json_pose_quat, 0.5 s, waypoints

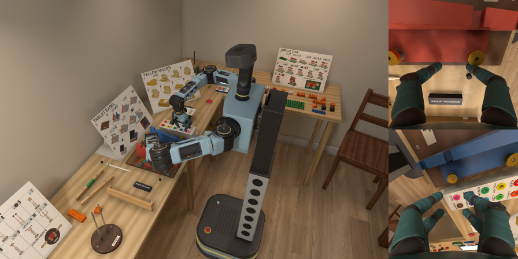R 407 -118 122, -8 -25 -97, 95 -30 0, 36, tips 19 -26 131, 19 26 131, -19 26 131, -19 -26 131. L 446 209 48, 0 0 -100, -100 0 0, 43, tips 17 31 132, 19 -28 131, -19 -92 116, -19 91 116. Base. Camera -120 1133 1212, 27 -73 -64, -94 -35 1
{"right": {"position": [0.407, -0.118, 0.122], "rotation": [0.076, 0.800, 0.585, -0.106], "gripper": 0.036, "thumb": [0.019, -0.026, 0.131], "index": [0.019, 0.026, 0.131], "middle": [-0.019, 0.026, 0.131], "ring": [-0.019, -0.026, 0.131]}, "left": {"position": [0.446, 0.209, 0.048], "rotation": [0.001, -0.708, 0.707, 0.000], "gripper": 0.043, "thumb": [0.017, 0.031, 0.132], "index": [0.019, -0.028, 0.131], "middle": [-0.019, -0.092, 0.116], "ring": [-0.019, 0.091, 0.116]}, "base": [0.000, 0.000, 0.000]}

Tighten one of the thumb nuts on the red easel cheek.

{"right": {"position": [0.407, -0.120, 0.122], "rotation": [0.076, 0.800, 0.585, -0.105], "thumb": [0.019, -0.027, 0.131], "index": [0.019, 0.026, 0.132]}, "left": {"position": [0.442, 0.177, 0.047], "rotation": [0.002, -0.709, 0.705, -0.002], "gripper": 0.040, "thumb": [0.018, 0.028, 0.131], "middle": [-0.019, -0.092, 0.114], "ring": [-0.019, 0.092, 0.115]}, "base": [0.000, 0.000, -0.001]}
